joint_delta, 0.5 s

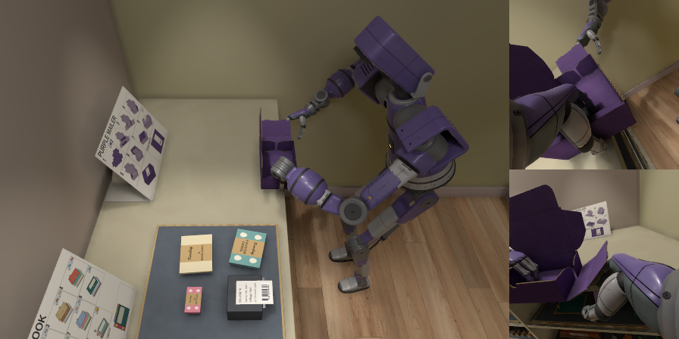R joints -30 65 11 118 135 -2 -27, 358 -287 872, 28 69 -67, 95 -28 10, 47, tips 15 16 124, 21 78 125, 4 78 125, -12 78 122. L joints 65 19 -52 85 71 -74 -49, 463 -26 857, 1 1 -100, 7 100 1, 57, tips 15 -11 124, 21 -86 125, 4 -80 125, -12 -77 122. Torso joints 465. Base. Camera 717 965 2048, -10 -67 -74, -99 13 1

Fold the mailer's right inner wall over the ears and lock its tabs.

R540636423569529615487499t500500500i500500501m500500500r500500500 L499496486487480498502499t500500500i500503500m500500501r500500500 B500500500
